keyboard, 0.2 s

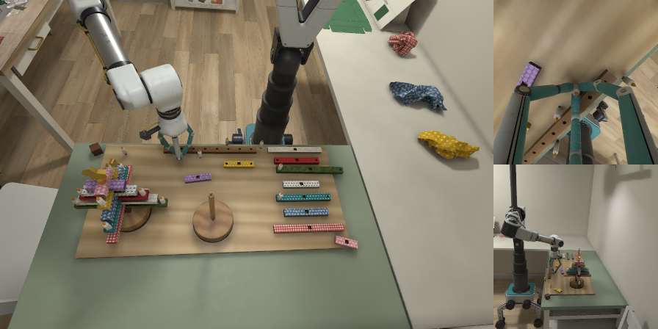R -155 696 444, 0 100 0, -23 0 97, 7, tips 0 -10 198, 9 5 199, -8 5 198. Base. Camera 740, 8 85 51, 100 -9 0

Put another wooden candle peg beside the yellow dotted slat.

> d27 r11 s23 q5 x7
